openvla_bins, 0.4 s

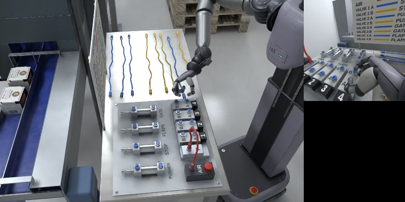R 131 -16 1138, 7 99 -10, -100 7 -6, 14, tips 14 21 91, 15 58 92, 5 37 63, -9 34 56. Base. Camera 893, -1 -69 -73

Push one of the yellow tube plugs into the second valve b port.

132 85 187 166 125 131 45 128 128 128 128 128 128 128 128 128 128 128 128 128 128 128
